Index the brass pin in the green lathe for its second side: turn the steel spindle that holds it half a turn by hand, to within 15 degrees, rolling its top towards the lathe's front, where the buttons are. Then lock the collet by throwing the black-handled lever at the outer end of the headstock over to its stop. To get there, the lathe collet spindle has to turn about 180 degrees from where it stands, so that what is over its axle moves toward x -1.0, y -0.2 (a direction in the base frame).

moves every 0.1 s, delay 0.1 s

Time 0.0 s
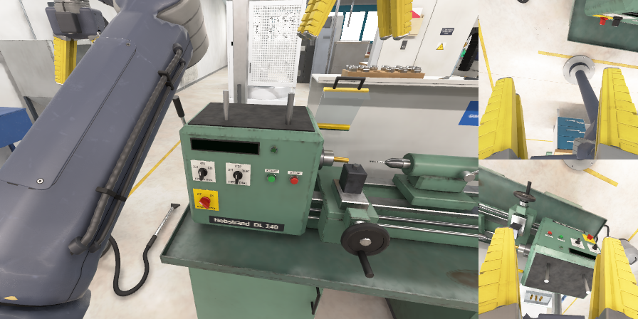C529 R547504347500600500400500490111e576470270 L415528390500600500600500510110e478499338

hold
R501501501501497501500
R504503503503491503497 L501500502500499499500
R511507506506482506500 L503501504500497498500
R516512510511472511497 L504502505500495497494
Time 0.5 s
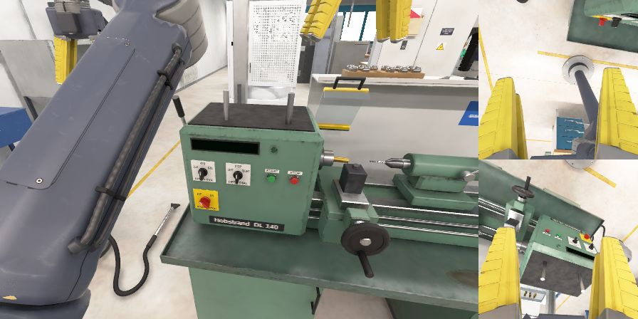C529 R548505348497600503402498481108e579470270 L416528390501600500599499511110e478499339

R520515512515467514500 L505503508501493496500
R521515513519466515500 L506503510501492495496
R519515513522468515500 L506503512501491494500
R520516513525470515497 L507504513501490494496
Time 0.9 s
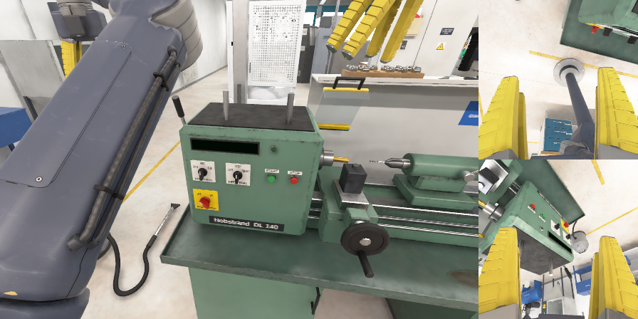C529 R556511353473594519424491436105e604478267 L418529394507600501597493522101e476500340

R521516513527473515500 L508504513502489493500e493499502
R521516513530475515500 L508504514502488493496e492496499
R520517512533478514500 L507503514502488493500e492497500
R521517512536482513496 L508504514501489493495e493499501
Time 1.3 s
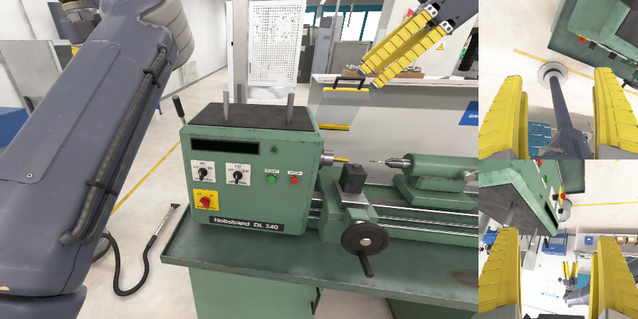C529 R564518358444573538455512411102e633498264 L421531400516599505591483538094e472500341

R521518512537487512500 L508504514501489493500e494502503
R521518512538492511500 L507503513502489493500e496504504
R521519513538497509500 L507503513502490493496e497503503
R522520512539502507500 L508504513501490494500e497502502
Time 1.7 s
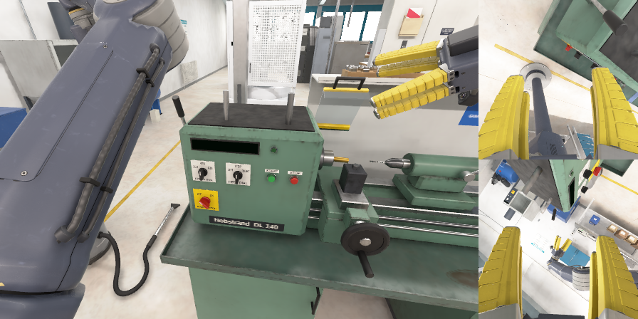C529 R573526364427537558465553423099e654527258 L425533406525596510581473552088e469501342

R521519512538506506496e520565486 L507504513501489494495e498504503
R520519511535510505500 L507503512502490494500e500506504
R519520511533514505497 L506503512502490494496e500505503
R519520511531517504500 L507503511501490494500e500504503
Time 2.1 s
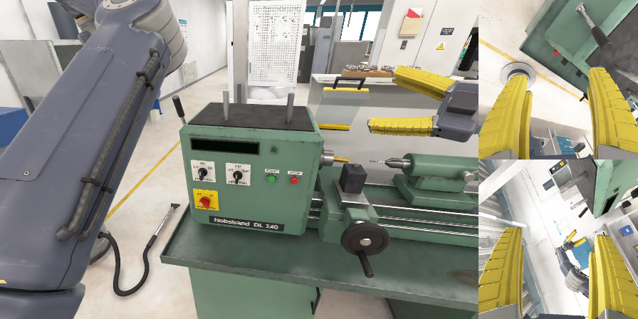C529 R582534369434496575455582465094e663554252 L428534411532594516570466563081e468503344

R519521512529520504500e497554503 L507503512501491494495e500504503
R518522512524523503500e494545508 L506503512501491494500e501506503
R519525514517526503500e491534512 L505503511501491495500e502508505
R516524515511528501496e488530517 L505503510501492495495
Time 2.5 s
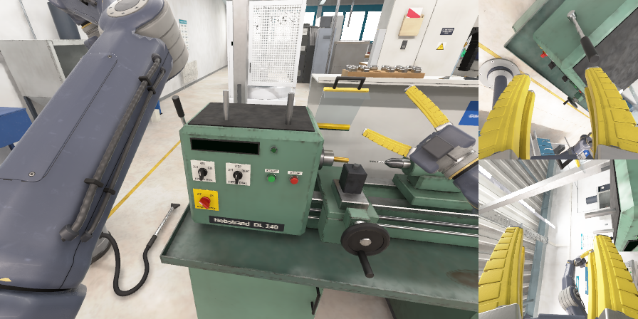C529 R590542373459463583449585513093e663574253 L431536416537590522557460572076e468505345

R512524518500527498500e490508520 L506503510502492495500
R507523519491525496500e491486523 L505503510501492495500
R504522519485523494500 L505502509501492495496
R501523521479519492500 L505503510501492495500
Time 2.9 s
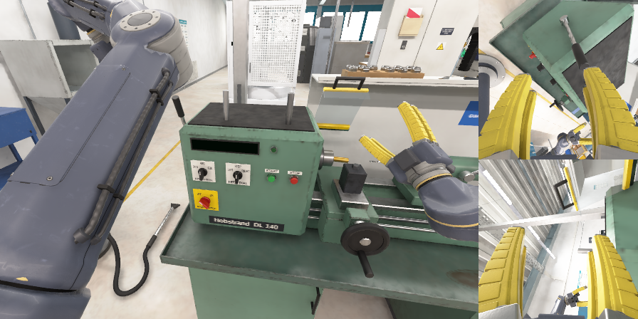C529 R595552381491466594461588528090e659578260 L433536421540587528545455577070e469509348

R497521522474514491500 L506503511501492495500
R495521522471511490496e485448526 L506502510501492495495
R493522522468508490500 L505503510501492494500
R493523523466505491494 L506503510501492495497
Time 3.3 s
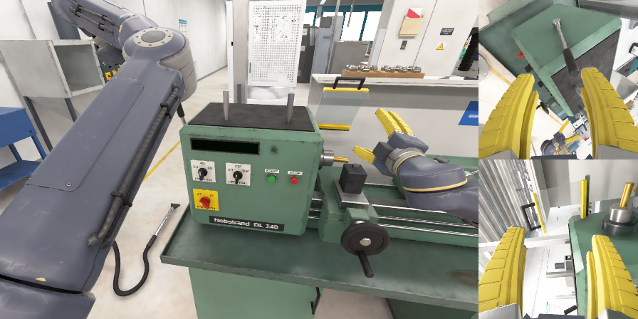C529 R595561390508502600477597500090e654562271 L436538425543584534532451581065e471515350

R492525525464503493500 L505502509501493496500
R491527527464501495500 L505502508501494496497
R491527530467500497500 L503502507501494496500
R491527533470499499496 L503502506501495497500
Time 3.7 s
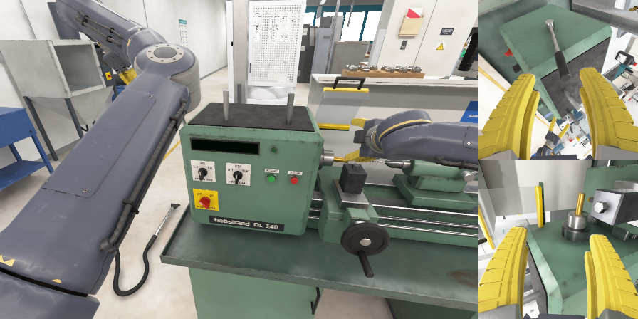C529 R592573401513549586486587453085e642540283 L438539429544581539520449583062e472521353

R493523528477498500500 L503502505501497497500
R495516519486498500500 L502501503500498498500
R498509509493499500500 L501500501
R499504503
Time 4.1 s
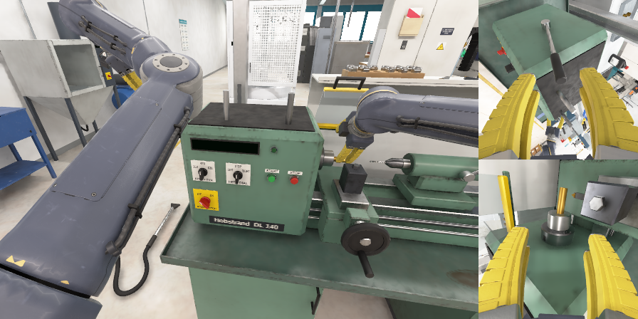C529 R589581412512571569489570430081e627534296 L439539431545579542514448584062e473524354

R500501501
hold
hold
R500504504 L501503502
R501511510499500501500 L504507504
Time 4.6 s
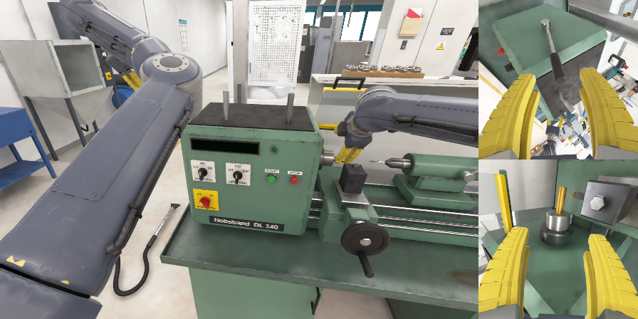C529 R589582413512572568488569429081e625535297 L439539431545579542514448584062e473524354

R502522520497500501500 L508513507
R504532529495500501500 L511519510
R504537535494500501500 L512523513
R504539537495500500500 L513525513e508524505
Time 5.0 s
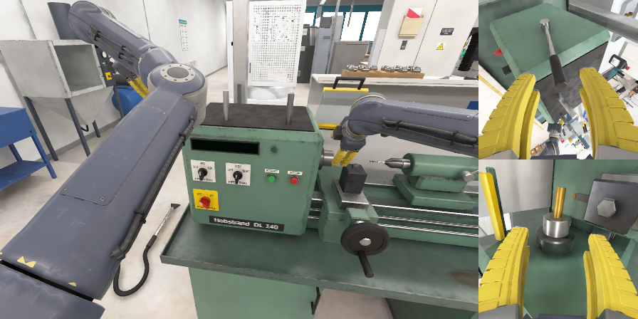C529 R590590421510575565488566426081e619542304 L442544433545579542514448584062e475530356

R504535532496500500500 L512522511
R504528526497500500500 L510517509
R503520519498500500500 L507512506
R501513512499500500469 L504508504
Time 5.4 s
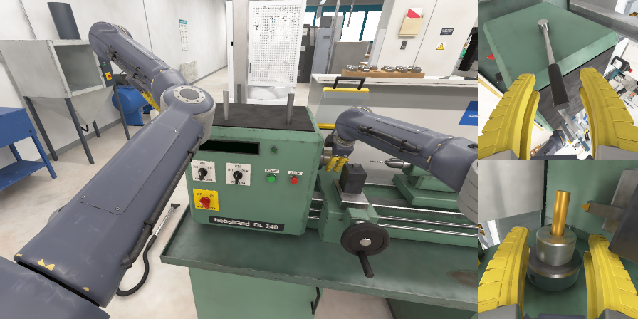C529 R592605434509580559487560421081e602556314 L447554438545579542514448584062e477539357

R502506506 L502503502
hold
hold
hold
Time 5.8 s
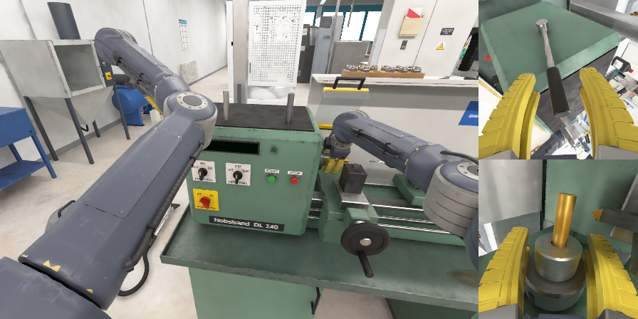C529 R592609438509581558487559420078e595560317 L448556440545579542514448584062e478542358

R500500500 L500500500
hold
R500499501503501499500
R501499501509501498500
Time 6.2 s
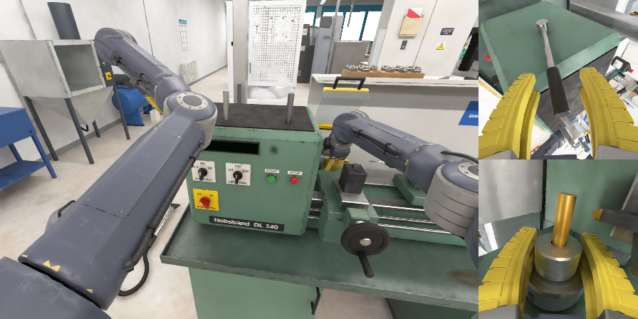C529 R592609438509581558487559420061e595559317 L448556440545579542514448584062e477542358

R501499502515500498500e533493487
R501498501518500498500
R501498501519500498500
R501498501519500498500e521501489
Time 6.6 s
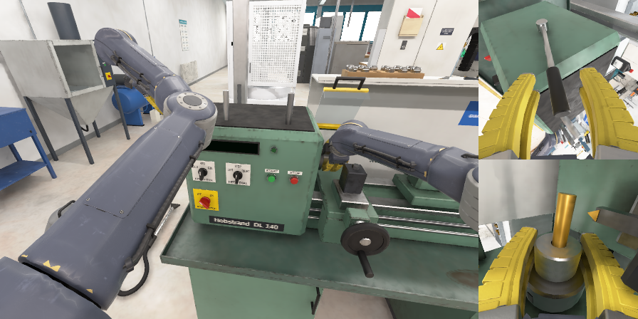C529 R593609438513567573489574434061e607557312 L448556440545579542514448584062e477542358

R500499500517499498500
R500499500515499498500
R500499500511500498518
hold
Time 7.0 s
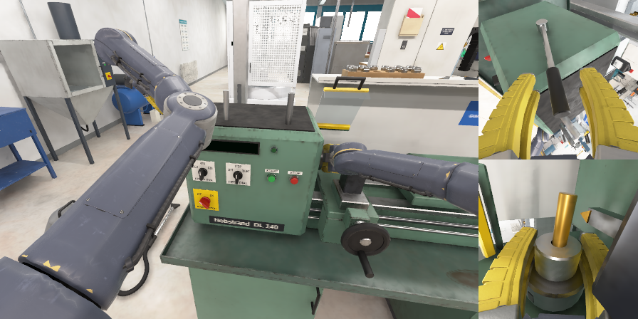C529 R593608438515545588493590456061e615561308 L448556440545579542514448584062e477542358

hold
hold
hold
hold
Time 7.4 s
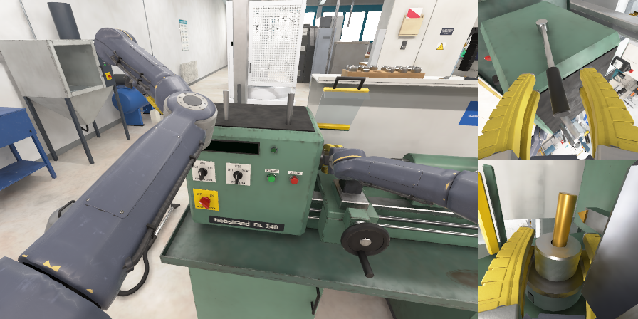C529 R593608438515541590493591460074e616564308 L448556440545579542514448584062e477542358

R500500500498500501500
R500501500492500501500
R500501500487500502500
R500500499483500503500e485484507
